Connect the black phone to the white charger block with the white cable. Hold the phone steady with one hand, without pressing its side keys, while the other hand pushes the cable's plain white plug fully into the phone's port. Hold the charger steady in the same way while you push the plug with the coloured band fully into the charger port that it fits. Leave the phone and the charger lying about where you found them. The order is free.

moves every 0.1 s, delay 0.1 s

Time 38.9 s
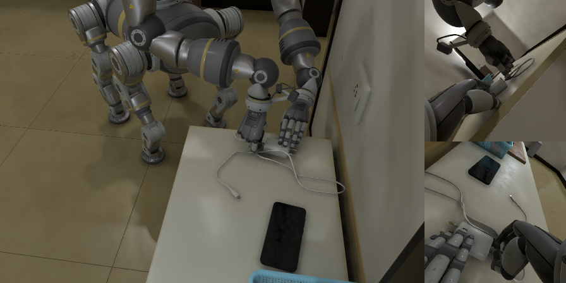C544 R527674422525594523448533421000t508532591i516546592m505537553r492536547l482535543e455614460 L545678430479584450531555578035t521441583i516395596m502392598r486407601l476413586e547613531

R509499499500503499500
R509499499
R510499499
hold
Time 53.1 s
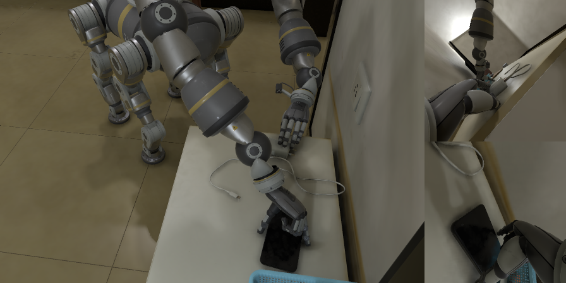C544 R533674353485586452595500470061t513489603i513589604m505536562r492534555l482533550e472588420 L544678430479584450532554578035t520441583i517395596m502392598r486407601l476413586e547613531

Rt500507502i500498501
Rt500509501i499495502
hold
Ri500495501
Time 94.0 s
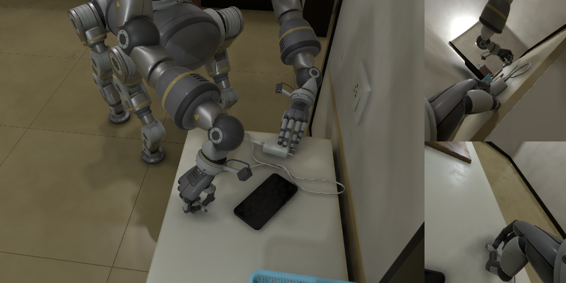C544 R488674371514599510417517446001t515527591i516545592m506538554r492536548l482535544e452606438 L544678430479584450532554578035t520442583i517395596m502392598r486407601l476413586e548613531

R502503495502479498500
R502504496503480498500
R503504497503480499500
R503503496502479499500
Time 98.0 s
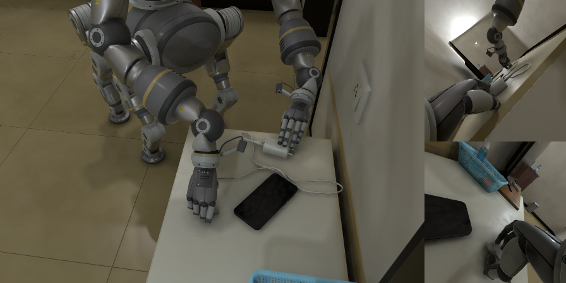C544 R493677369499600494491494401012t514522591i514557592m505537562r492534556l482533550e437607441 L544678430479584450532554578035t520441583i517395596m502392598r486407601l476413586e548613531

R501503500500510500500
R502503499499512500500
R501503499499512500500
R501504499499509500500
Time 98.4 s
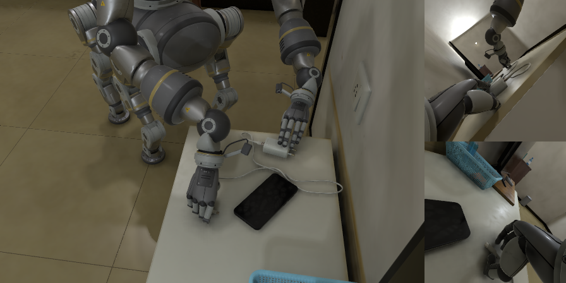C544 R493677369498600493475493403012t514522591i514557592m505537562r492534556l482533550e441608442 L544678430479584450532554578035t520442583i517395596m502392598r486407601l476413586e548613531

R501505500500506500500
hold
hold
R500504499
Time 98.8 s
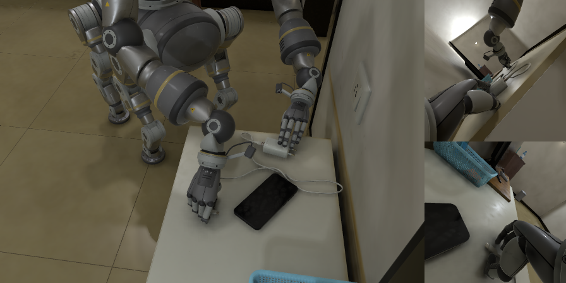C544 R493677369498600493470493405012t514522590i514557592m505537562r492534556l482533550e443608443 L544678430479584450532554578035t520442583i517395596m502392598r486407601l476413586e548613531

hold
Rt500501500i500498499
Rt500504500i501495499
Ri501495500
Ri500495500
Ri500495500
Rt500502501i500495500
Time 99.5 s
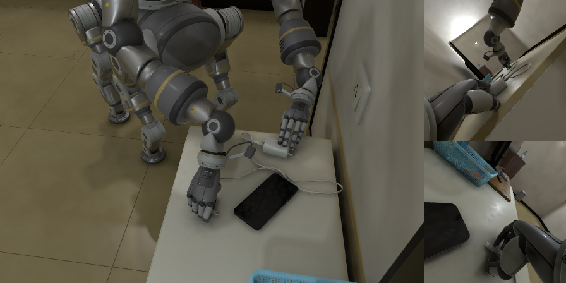C544 R493677369498600493470493405005t514526590i515551592m505537562r492534556l482533550e443608443 L544678430479584450532554578035t520441583i517395596m502392598r486407601l476413586e548613531

Ri500495500
Rt500502500i500495500
Rt500501500i500499500
Rt500501499i500498498r500500499
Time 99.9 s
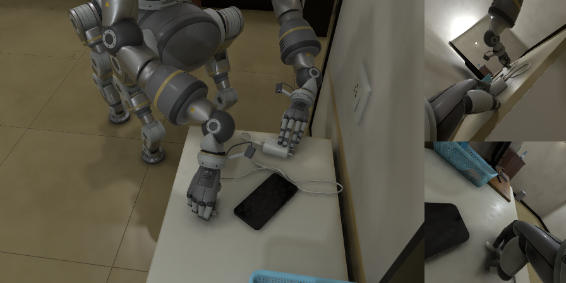C544 R493677369498600493470493405002t514528590i515547592m505536562r492534556l482533550e443608442 L544678430479584450532554578035t520442583i517395596m502392598r486407601l476413586e548613531

Rt501503498i501496497m500500498r500500497l500500498
Rm500500497
Rt501504499
Ri501496499m500500497r500500498l500500498
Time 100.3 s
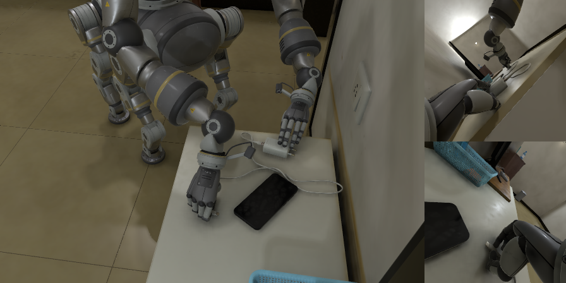C544 R493677369498600493470493405001t515528590i516547591m505537559r492534553l482533548e443608443 L544678430479584450532554578035t520441583i517395596m502392598r486407601l476413586e548613531

Rr500500498
Rt500503499m500500497r500500498l500500498
R501500499r499501498l500501499
R501497499m500500499
R500495499t500505498i500495497e495498497
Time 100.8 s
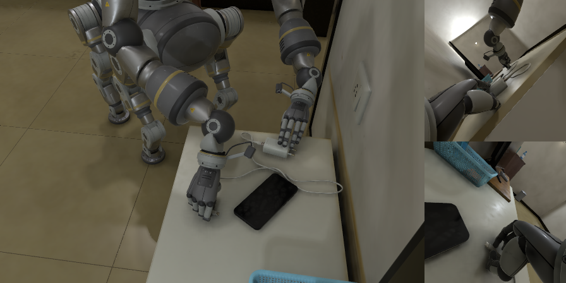C544 R493676369498600493470493405001t515528590i516547592m505537556r492534550l482533546e443608443 L544678430479584450532554578035t520442583i517395596m502392598r486407601l476413586e548613531

R500495499i500494497l500500499
R501497499t501506498
R501501500t501507497i502493496m500501499r500501499l500501499
hold
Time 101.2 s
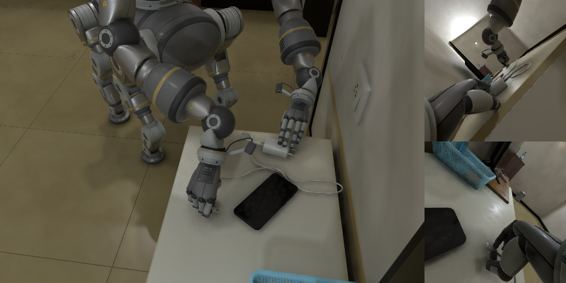C544 R493674369498600493470493405001t515528590i516546592m505537556r491535550l482534545e441608442 L544678430479584450532554578035t520442583i517395596m502392598r486407601l476413586e548613531

Rt501509496i502492496m500501498r500501498l500501499
hold
hold
Rt501510495i499491495m500500498r500500499l501500499
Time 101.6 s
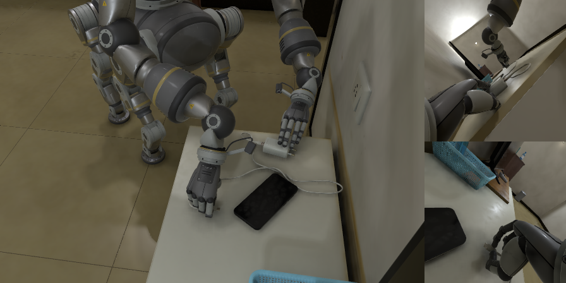C544 R493674369498600493470493405001t515528591i519545592m505538554r491536548l481535544e441608442 L544678430479584450532554578035t520442583i517395596m502392598r486407601l476413586e548613531

R501503498500499500500 L497524506
R503503495501493501500 L498520505
R504502491501486502500 L498516504
R505502489502482503500 L497511502t500511507
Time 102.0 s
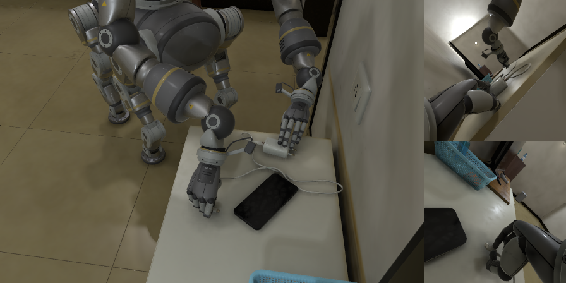C544 R494674368498600494477493403001t514528591i516546592m505538553r491536547l482535543e440607440 L544678430479584450532554578036t520443584i517396597m503393598r486408602l476413586e548612532

R505502489502482503500 L497506501
R506502489502482503500 L497501499t500506505
R505501489502482502500 L497496498t500501502
R505501490502482502500 L498492497i500509504m500510504
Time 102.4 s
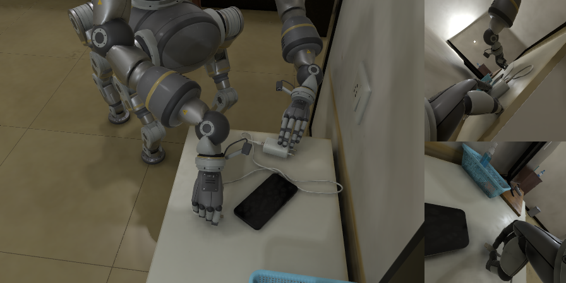C544 R496674364495600495504495400001t514528591i516546592m505538552r491536547l482535543e438604435 L544675429480586453533551579037t520452590i517403601m503401602r487412603l476413586e552611533

R504501490502483502500 L499489497i500504502m500505502r503498499
R505502490502482502500 L500487497m499501501r501499500
R505501490502482502500 L500487497i500501501m500502501
R505501491502482503500 L499489499
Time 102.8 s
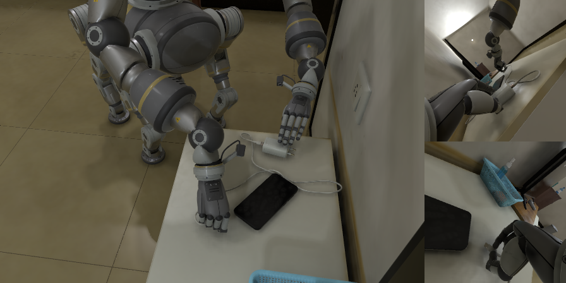C544 R498674359493600496530498405001t514528591i516546592m505538552r491536547l482535543e438600429 L544670428481587455534549580029t520450590i518409603m503407605r490410602l476413586e558609534

R505501491502483503500 L500490500m500503500
R506502492502483502500 L500491500
R507503493501484502500 L499493501
R511505497501490501500 L499494501
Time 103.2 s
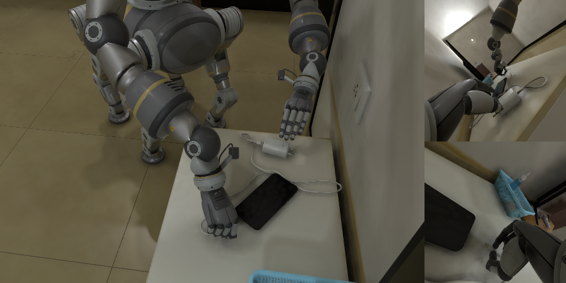C544 R501674355490599496555502417001t514528591i516546592m505538552r491536547l482535543e440596423 L544665427481587456534548581027t520450590i517411604m503411605r489410602l476414586e561607536

R516507502 L500495500
R515507506e514501500 L500496500
R511505507e507501501 L500496500
R505503505
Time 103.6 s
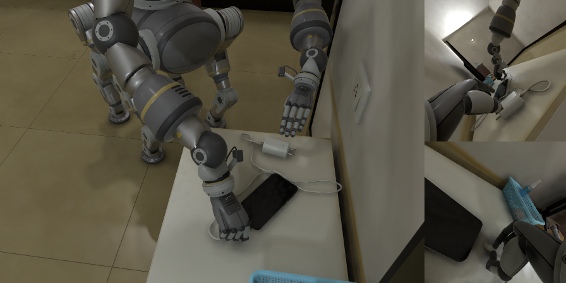C544 R507676356490599497558503419001t514528591i516546592m505538552r491536547l482535543e446596423 L544663427481587456534548581027t520450590i517411604m503411605r489410602l477414587e564606536

hold
hold
hold
hold
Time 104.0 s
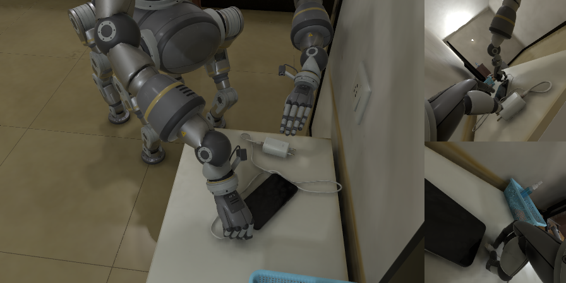C544 R508676357490599497558503418001t514528591i516546592m505538552r491536547l482535543e446596423 L544663427481587455534548581027t520450590i517411604m503411605r489410602l477414587e564606536

L499502500
hold
hold
hold
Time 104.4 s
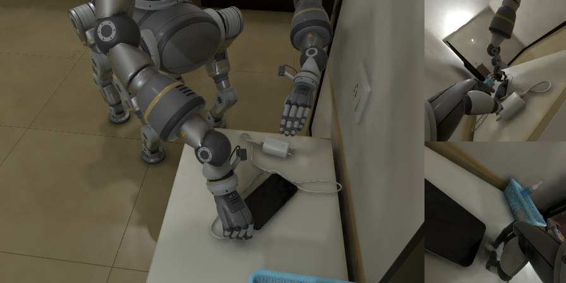C544 R507676357490599497558503418001t515528591i516546592m505538552r491536547l482535543e446596423 L544663427481587456534548581027t520450590i517411604m503411605r489410602l477413586e563606536

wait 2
L499499496498499500500
L498496488496496501500e495502494
L497493479495493502500e495502488
L497489472493491502500e493503483
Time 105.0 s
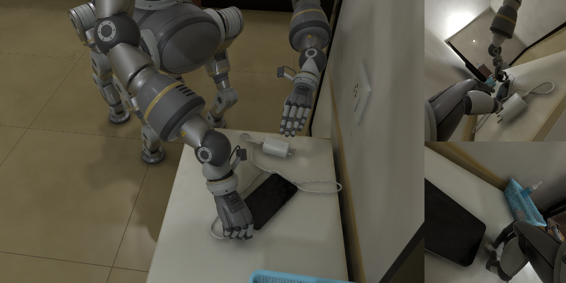C544 R507676357490599497558503418001t515528591i516546592m505538552r491536547l482535543e446596423 L543662424482586452531552580027t520450590i517411604m503411605r489410602l477413586e562607534

L496490468493489502500e490504480
L498490464494486502500e488503476
L498493463497484502500e487502473
L497497465500483501500e485502471
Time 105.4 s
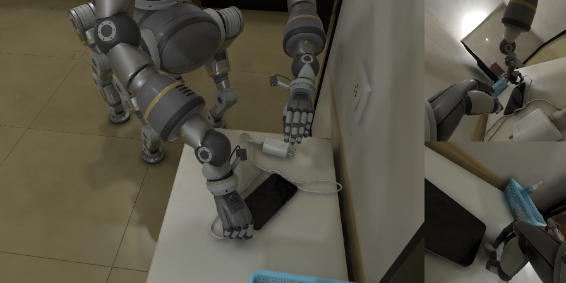C544 R507676357490599497558503418001t515528591i516546592m505538552r491536547l482535543e446596423 L542657409488580441514560579027t520450590i517411604m503411605r489410602l477413586e557608524

L495501468504483501500e484500470
L492506473509485500500e484499470
L487510478513487500500e484497470
L483513484515490500500e485496472
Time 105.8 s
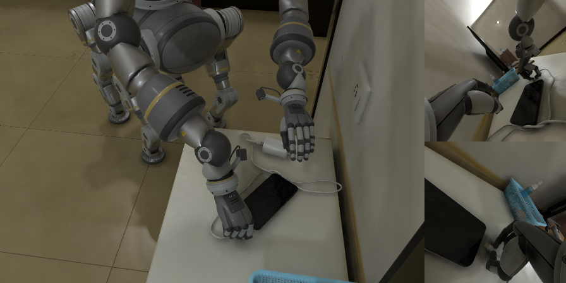C544 R507677357490599497558503418001t515528591i516546592m505538552r491536547l482535543e446596423 L540659397501585447495553585027t520450590i517411604m503411605r489410602l477413586e550608511

L480512489516494501500e486495474
L479511494517497501500e487495478
L479510497515499501500e489495481
L481508500512501501500e491495486
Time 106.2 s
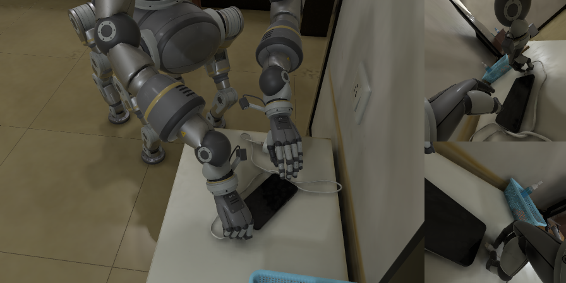C544 R507677357490599497558503418001t515528591i516546592m505538552r491536547l482535543e446596423 L532664393504595469487532594027t520450590i517411604m503411605r489410602l477413586e544606501

L486505500509501501500e494496490
L493502500505501501500e497498494
L497501500502500500500
hold
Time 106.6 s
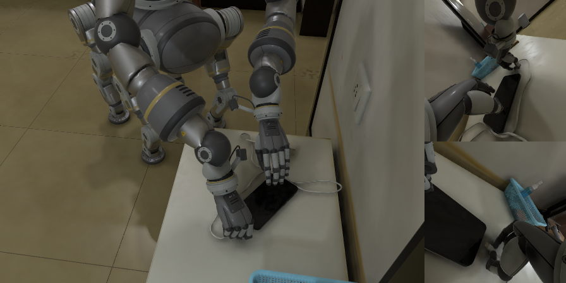C544 R507677357490599497558503418001t515528591i516546592m505538552r491536547l482535543e446596423 L527666394502598479488521597027t520450590i517411604m503411605r489410602l477413586e542605498

L500500500
hold
hold
hold
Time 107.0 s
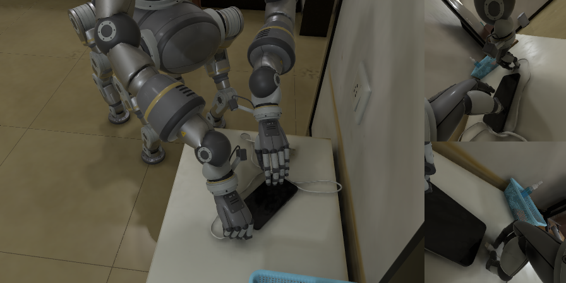C544 R507677357490599497558503418001t515528591i516546592m505538552r491536547l482535543e446596423 L527666394503598479488521597027t520450590i517411604m503411605r489410602l476413586e542605499

hold
L500500500
hold
Rt502510495i502492495l500500499
L500500500
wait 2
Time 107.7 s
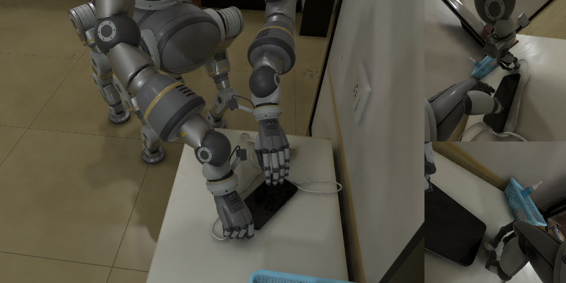C544 R507677357490599497558503418001t515528591i519545592m505538552r491536547l482535543e446596423 L527666394503598479488521597027t520450590i517411604m503411605r489410602l476413586e542605499

L500501500
R501500500501497501500 L500510500e501497495
R501499501503495502500 L500519500e501495491
R501499500 L500523501e498495490
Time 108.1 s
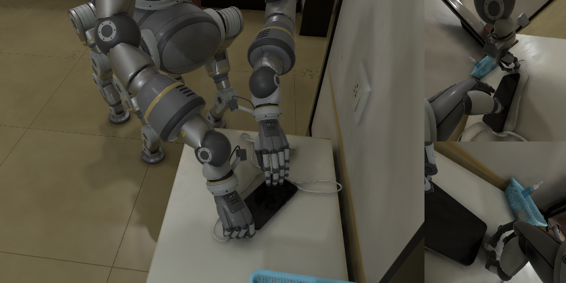C544 R508677357489599498560505420001t515528591i520545592m505538552r491536547l482535542e446595422 L527669394503598479488521597027t520450590i517411604m503411605r489410602l476413586e542604497

L499522502e496496491
L498521505e496498494
L499520508e496500497
L499524511e494501499
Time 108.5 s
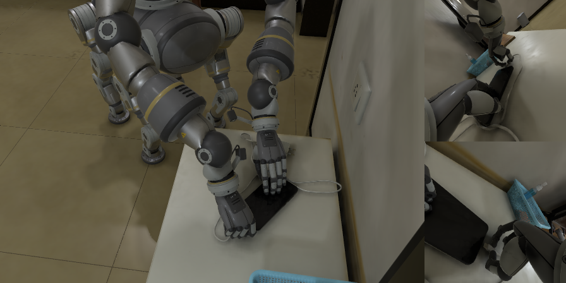C544 R508676357488599499561506421001t515528591i520545592m505538552r491536547l482535542e447595422 L526675394503597477488523597030t520450590i517409603m502406603r489410602l476413586e541603495

L499526511504500501500
Rt503510494i498491495 L500524509
hold
hold
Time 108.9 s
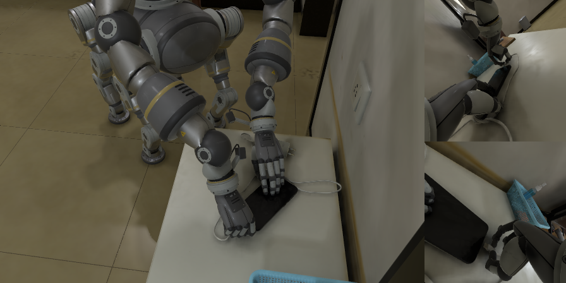C544 R508676357488599499561506421001t516528591i516546592m505538552r491536547l482535542e447595422 L526677396503596473488527596035t519448589i517403601m502399601r489404600l476412586e540604496

Ri501493496
hold
hold
hold
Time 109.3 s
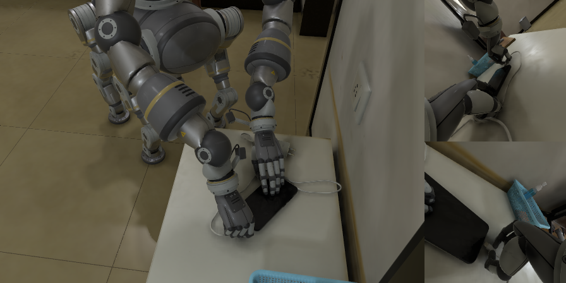C544 R508676357488599499561506421001t517528591i517546592m505538552r491536547l482535542e447595422 L525677396503596473488527595035t519448589i517403601m502399601r489404600l475412586e540604496

R501501498
hold
hold
hold
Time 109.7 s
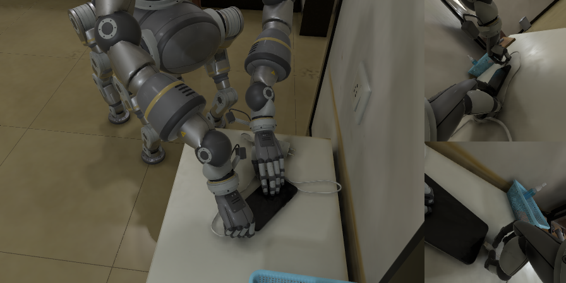C544 R508676357488599499561506421001t517528591i517546592m505538552r491536547l482535542e447595422 L525677396503596473489527595035t519448589i517403600m502399601r489404600l476413586e540604496

L501521507
L501522507
L501523507508500501500
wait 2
R501503499503495497500t501512494i501491495
R501504499504491494500t501514492i501489493 L501523507
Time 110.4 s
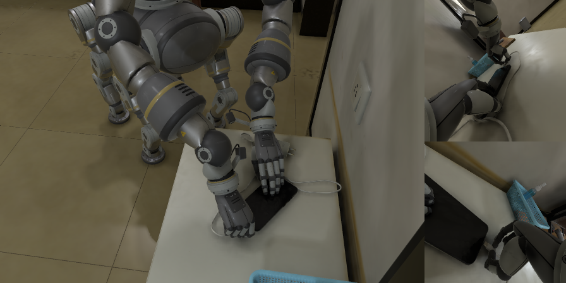C544 R508676357489599499562506422001t517528591i517546592m505538552r491536547l482535542e446594421 L525677396503596472489528595035t519448589i517402600m502398601r489404600l476413586e540604496

R501504498504490493500t501515492 L501524507
R501504498505490493500
R501503497505490493500
R500504498504490493500
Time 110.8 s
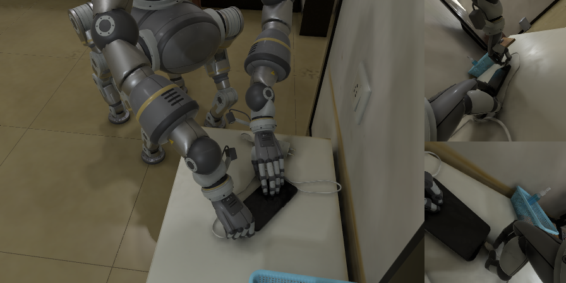C544 R508676357499600504573504432001t516528591i516546592m505538552r491536547l482535542e447592419 L525677396503596472489528595035t519448589i517402600m502398601r489404600l476413586e540604496

R501503499502494495500
hold
hold
hold
